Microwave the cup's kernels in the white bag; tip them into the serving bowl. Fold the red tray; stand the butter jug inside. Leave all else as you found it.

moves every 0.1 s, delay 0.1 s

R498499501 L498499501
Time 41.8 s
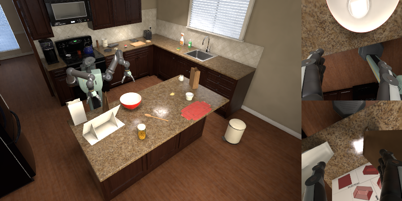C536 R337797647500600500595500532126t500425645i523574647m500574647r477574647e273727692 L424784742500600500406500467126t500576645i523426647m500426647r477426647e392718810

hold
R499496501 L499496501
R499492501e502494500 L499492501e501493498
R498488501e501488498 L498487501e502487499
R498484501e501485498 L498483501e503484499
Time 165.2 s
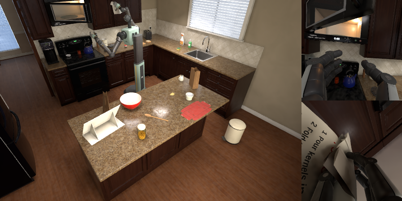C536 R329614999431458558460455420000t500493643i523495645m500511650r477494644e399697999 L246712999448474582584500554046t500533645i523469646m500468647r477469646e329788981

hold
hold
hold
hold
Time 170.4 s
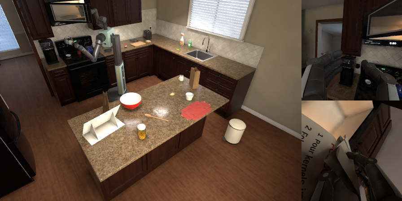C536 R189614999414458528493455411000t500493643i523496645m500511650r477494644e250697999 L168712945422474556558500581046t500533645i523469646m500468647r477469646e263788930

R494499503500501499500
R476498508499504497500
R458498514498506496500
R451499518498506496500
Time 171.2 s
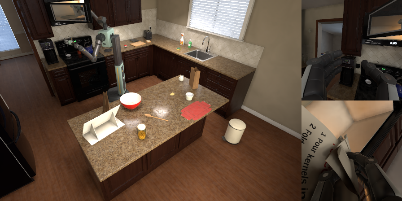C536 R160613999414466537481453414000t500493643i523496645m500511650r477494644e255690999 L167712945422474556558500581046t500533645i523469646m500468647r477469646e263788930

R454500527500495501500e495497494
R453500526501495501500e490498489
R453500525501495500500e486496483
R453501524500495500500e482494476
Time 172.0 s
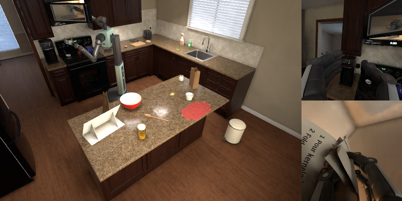C536 R119613999410466527492453412000t500493643i523496645m500511650r477494644e246684999 L167712945421474556558500581046t500533645i523469646m500468647r477469646e263788930

R483503510496496501500
R493511504487494503500
R500516501479492505500
R503518503476492506500
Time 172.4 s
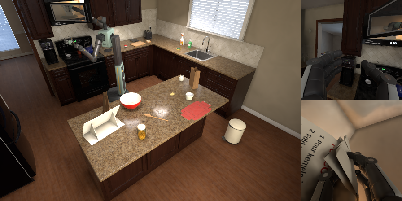C536 R111616999409466524500442418000t500493643i523496645m500511650r477494644e241682999 L168712944422474556558500581046t500533645i523469646m500468647r477469646e263788930

R504514503481493506500
R503507501491496503500
L502499500
R503498498500500500500
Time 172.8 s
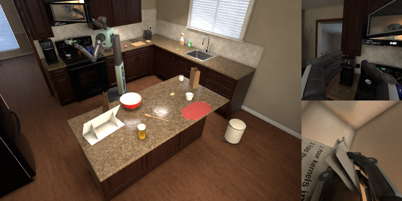C536 R111621999409466524510426433000t500493643i523496645m500511650r477494644e241690999 L168712945422474556558500581046t500533645i523469646m500468647r477469646e263788930

hold
hold
hold
R502500502
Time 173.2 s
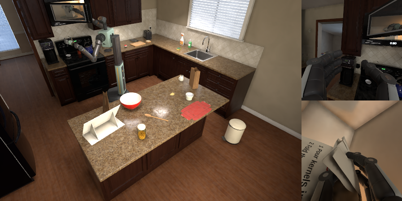C536 R111621999409466524510426433000t500493643i523495644m500510650r477494644e241690999 L168712945422474556558500581046t500533645i523469646m500468647r477469646e263788930

R502500502
R502500502
hold
hold
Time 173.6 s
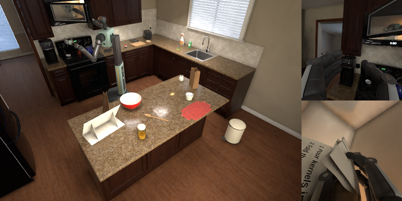C536 R111621999409466524510426433000t500492643i523495644m500510650r477494644e240690999 L168712945422474556558500581046t500533645i523469646m500468647r477469646e263788930

hold
R505499501499500500500t500506497i500501500m500486494r500502501
R506499501t500498500i500511502m500496496r500512503
Rt500488501i500522502m500508497r500518502
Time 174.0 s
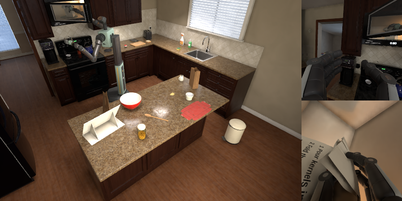C536 R112621999409466524510426434000t500492643i523496644m500510650r477495644e241690999 L168712945422474556558500581046t500533645i523469646m500468647r477469646e263788930

R505500500t500485502i500519502m500512498r500520502
R512503498t500486502i500517501m500512499r500517501
R520506497t500493501r500512501
R527509496e513517528
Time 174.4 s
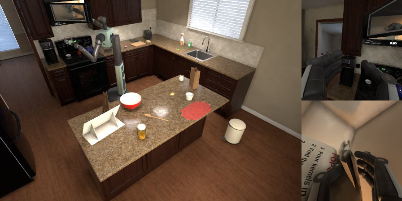C536 R115622999409466524510426434023t500479645i523517646m500520647r477516646e242692999 L168712945422474556558500581046t500533645i523469646m500468647r477469646e263788930

R534509494m500501500e517517530
R544505487500501500500e520516529
R553500479500502500500
R558497474500503500500
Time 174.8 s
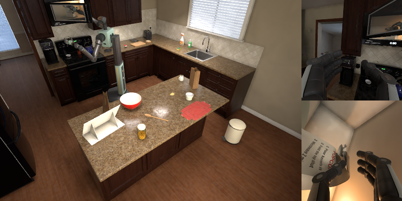C536 R131625999409466525509426434026t500477645i523521647m500521647r477521647e250700999 L168712945422474556558500581046t500533645i523469646m500468647r477469646e263788930

R558497474500503500500
R557497475500503500500e513504512
R556498476500503500500
R558497475500503500500
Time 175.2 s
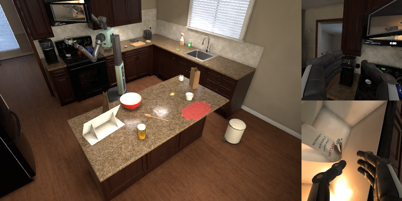C536 R155625999411466529507426433026t500477645i523521647m500521647r477521647e257704999 L168712945422474556558500581046t500533645i523469646m500468647r477469646e263788930

R555497476500503500500
R542497482500503500500
R528498488e477503480
R522498491499501499500e474503474
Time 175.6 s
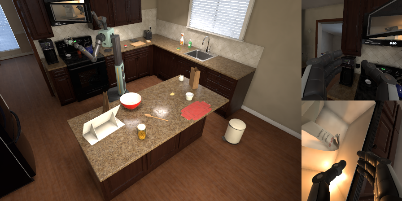C536 R176624999412465532505426433026t500477645i523521647m500521647r477521647e253707999 L168712945422474556558500581046t500533645i523469646m500468647r477469646e263788930

R522498491499502499500
R523497490500502500500
R523497489
R523498490e461522422
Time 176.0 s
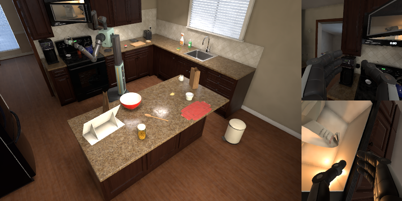C536 R185624999413465533504426432026t500477645i523521647m500521647r477521647e239710999 L168712945422474556558500581046t500533645i523469646m500468647r477469646e263788930

R522501489499502499500e474517436
R524500490e487510454
R526499492499502500500e492505468
R521499495
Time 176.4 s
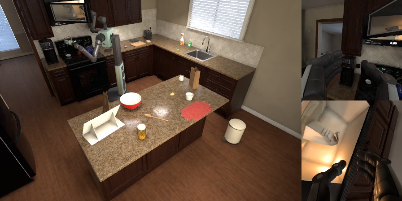C536 R193624999413466535502426433026t500477645i523521647m500521647r477521647e226717999 L167712944422474556558500581046t500533645i523469646m500468647r477469646e263788930

R511499499
R504500501500501500500
hold
hold
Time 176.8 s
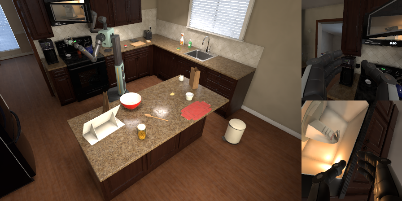C536 R197624999413466536501426433026t500477645i523521647m500521647r477521647e225718999 L168712945422474556558500581046t500533645i523469646m500468647r477469646e263788930

hold
hold
R504498501
R504498501
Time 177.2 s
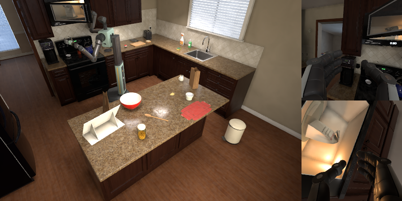C536 R197624999413466536501426433026t500477645i523521647m500521647r477521647e225718999 L168712945422474556558500581046t500533645i523469646m500468647r477469646e263788930

hold
hold
B499500499
B495502490
B486505474
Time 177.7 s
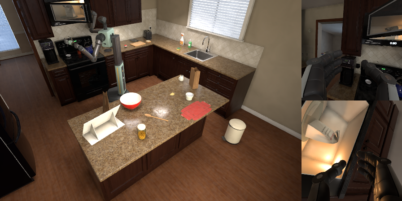C536 R197624999413466536501426433026t500477645i523521647m500521647r477521647e225717999 L168712945422474556558500581046t500533645i523469646m500468647r477469646e263788930

B477508457
B471510446
B468512440
B468513440
